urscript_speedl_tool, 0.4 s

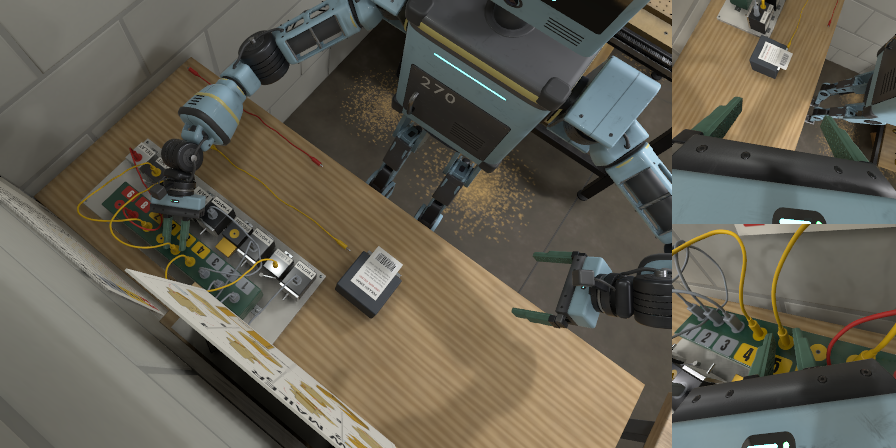R -304 1034 299, -11 51 -85, -99 -2 12, 25. L 422 802 168, -53 81 27, 47 1 88, 110. Base. Camera 1140, 7 94 33, 100 -7 0

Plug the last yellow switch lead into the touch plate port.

speedl(in_tool([0.007, -0.002, -0.053, 0.00, 0.00, 0.00]), a=5) # right
rq_move(197) # right
speedl(in_tool([0.000, 0.000, 0.000, 0.00, 0.00, 0.00]), a=5) # left
rq_move(0) # left
set_base([0.000, 0.000, 0.000])
